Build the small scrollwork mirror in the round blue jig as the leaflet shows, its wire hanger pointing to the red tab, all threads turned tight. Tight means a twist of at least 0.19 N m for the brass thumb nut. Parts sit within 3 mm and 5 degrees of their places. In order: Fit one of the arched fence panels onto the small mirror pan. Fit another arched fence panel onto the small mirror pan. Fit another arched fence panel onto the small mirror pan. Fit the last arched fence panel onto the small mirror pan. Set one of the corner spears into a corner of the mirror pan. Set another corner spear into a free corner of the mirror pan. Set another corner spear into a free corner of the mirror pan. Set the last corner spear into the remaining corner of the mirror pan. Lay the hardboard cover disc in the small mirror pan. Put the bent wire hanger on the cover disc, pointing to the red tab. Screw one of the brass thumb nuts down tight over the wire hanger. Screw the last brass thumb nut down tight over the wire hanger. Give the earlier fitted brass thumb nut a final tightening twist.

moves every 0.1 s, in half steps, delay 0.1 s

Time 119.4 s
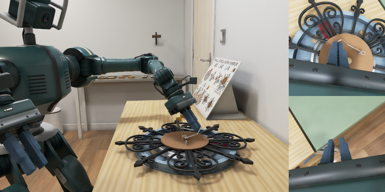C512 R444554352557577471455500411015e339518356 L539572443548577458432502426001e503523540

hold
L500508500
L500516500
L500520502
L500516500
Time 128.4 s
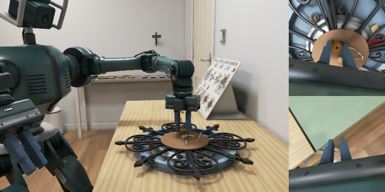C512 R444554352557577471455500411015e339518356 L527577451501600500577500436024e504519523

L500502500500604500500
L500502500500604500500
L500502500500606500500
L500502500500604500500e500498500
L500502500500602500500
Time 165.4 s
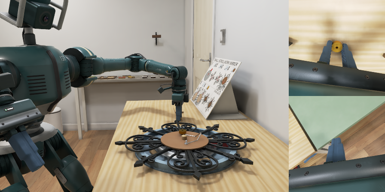C512 R444554353558577472456500410000e338518356 L535587520500600500530499595023e485523576

hold
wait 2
L500478498
L499452492500498500500
L498432472500490500500
L496426450500482500500
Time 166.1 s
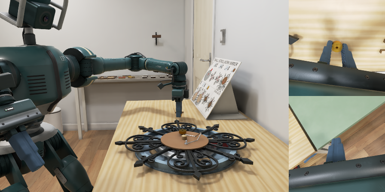C512 R444554353558577472456500410000e338518356 L535578518501600500527500596023e486522575

L493442428500474500500e531480458
L492464410500468500500e540480441
L491484400500466500500
L491494396500466500500
L491500396498464500500
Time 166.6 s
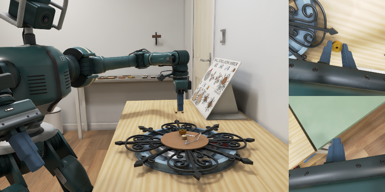C512 R444554353558577472456500410000e338518356 L533569493501600501498499600023e496518559

L491502398498464500500
L491500398500464500500
L493498396500464500500
L493500396498464498500
L491500398498464498500e510490411
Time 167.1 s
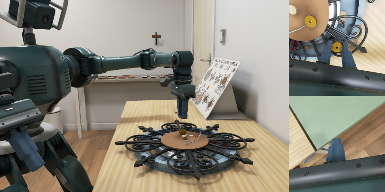C512 R444554353558577472456500410000e338518356 L530569465500600500464500593023e503518535

L491500398498464500500
L491500398500464500500
L491502398500464500500
L491504402500466498500
L493508424498474498500
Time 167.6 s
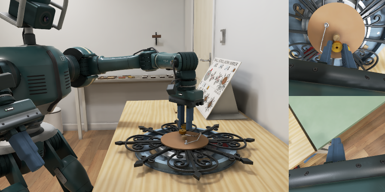C512 R444554353558577472456500410000e338518356 L527570437500600501435500576023e501517508

L496512450498476498500
L500508478500448500500
L499504492500414500500
L500500500498398500500
L500500502500396500500
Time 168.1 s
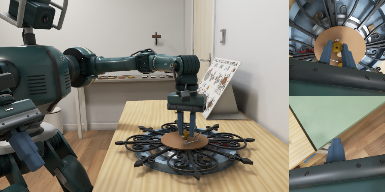C512 R444554353558577472456500410000e338518356 L527572430501600500403501525023e499517501

L500500500500396500500
L500500498500394500500
L500498500500396500500
L500500500500394500500
L500500500500396500500
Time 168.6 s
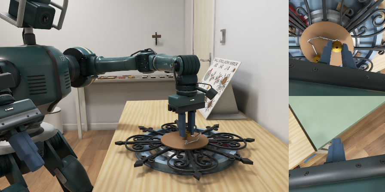C512 R444554353558577472456500410000e338518356 L527571430500600500426500432023e499517500

L500500500500396500500
L500500500500394500500
L500500500500396500500
L500500500500394500500
L500500502500394500500
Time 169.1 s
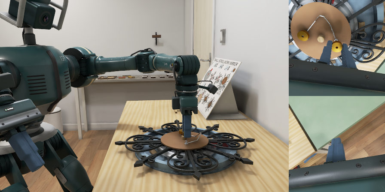C512 R444554353558577472456500410000e338518356 L527572430500600500516500401023e499517501

L500500502500396500500
L500498500500396500500
L500500500500394500500
L500500500500394500500
L500500500500396500500e498488500
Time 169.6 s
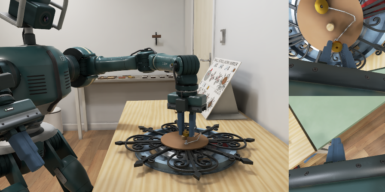C512 R444554353558577472456500410000e338518356 L527572430501600500592499460023e499517501

L500500500500402500500
L500498500500440500500
L498500500500478502500
hold
hold
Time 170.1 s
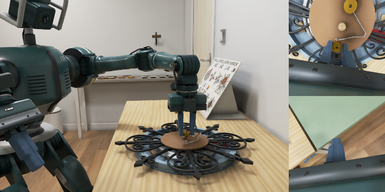C512 R444554353558577472456500410000e338518356 L527572430500600500600500507023e499515500

L500512500
L500526500
L500528500
L500520500500508498500
L500510500500544498500
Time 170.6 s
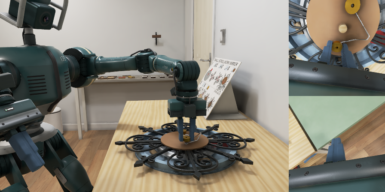C512 R444554353558577472456500410000e338518356 L527577430501600500600499504023e499517500

L500504500500582500500
L500502500500598500500
L500502500500602500500
L502502500500604500500
L502502500500604500500
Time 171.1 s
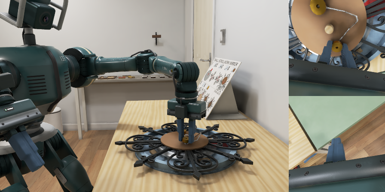C512 R444554353558577472456500410000e338518356 L526577430500600500567500425023e499518501

L502502500500604500500
L502502500500602500500
L502502500500602500500
L502502500500604500500
L502502500500604500500
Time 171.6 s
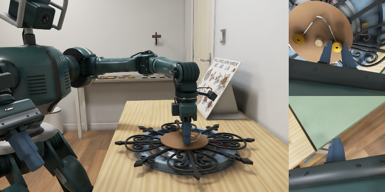C512 R444554353558577472456500410000e338518356 L526577430500600500476500403023e500519501

L502502500500606498500
L502502500500602498500
L502502500500604500500
L502502498500604500500
L502502498500604498500
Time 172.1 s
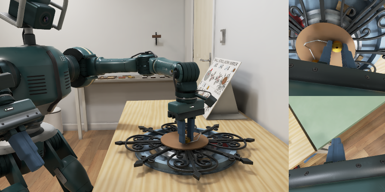C512 R444554353558577472456500410000e338518356 L527577431500600500406500466023e500520501

L502502500500604498500
L500502500500602500500
L500502500500604500500
L500502498500606498500
L500502498500604498500
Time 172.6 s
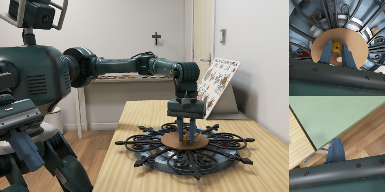C512 R444554353558577472456500410000e338518356 L527577430501600500425501567023e500520501

L500502500500602500500
L500502500500606500500
L500502500500604500500
L500502500500604500500
L500502500500602500500
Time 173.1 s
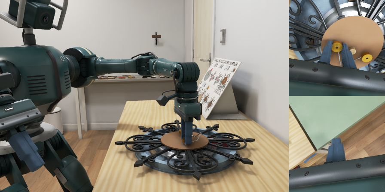C512 R444554353558577472456500410000e338518356 L527577430500600500504500600023e500521501

L500502500500604500500
L500502500500604498500
L500502500500604498500
L500502500500596500500
L500502500502560500500
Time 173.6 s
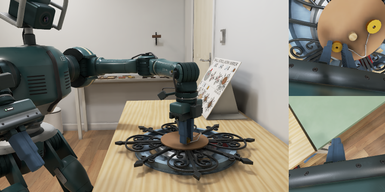C512 R444554353558577472456500410000e338518356 L527577430500600500584500554023e500521501

L500502500502520500500
L500502500500504500500
hold
hold
L500502500500498500510
L500502500500498500509
